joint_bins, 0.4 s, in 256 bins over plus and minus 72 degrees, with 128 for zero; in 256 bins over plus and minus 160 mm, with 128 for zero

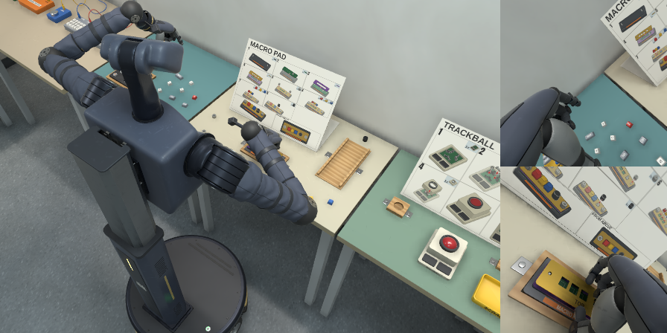R joints 31 32 -59 121 11 -93 65, 449 -97 24, -3 -2 -100, 100 -3 -3, 22, tips 16 21 107, 17 72 107, 6 43 67, -10 41 60, -21 40 54. L joints 32 80 -15 117 77 -74 21, 481 381 262, 0 0 -100, -98 17 0, 72, tips 15 12 123, 15 -105 124, 6 -44 75, -10 -40 66, -22 -39 60. Torso joints 698. Base. Camera -413 -671 1236, 50 37 -78, 59 -80 -1

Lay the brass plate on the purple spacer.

128 128 128 128 128 128 129 49 128 128 128 128 128 128 128 128 128 128 128 128 128 128 128 128 128 128 128 128 128 128 191 128 128 128 128 128 128 128 128 128 128 128 128 128 128 128 128 128 128 128
